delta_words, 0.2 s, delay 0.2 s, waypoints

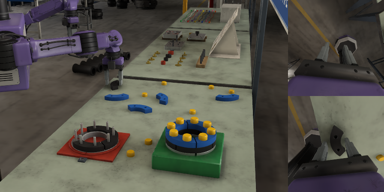R -147 571 1660, 0 100 0, 99 0 -14, 56. L -382 413 1903, 0 100 0, 51 0 -86, 44. Base. Camera 595, 0 36 93, 100 0 0

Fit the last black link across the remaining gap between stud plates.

R right 0 close 56 L right 0 tipaway 0 B500500500
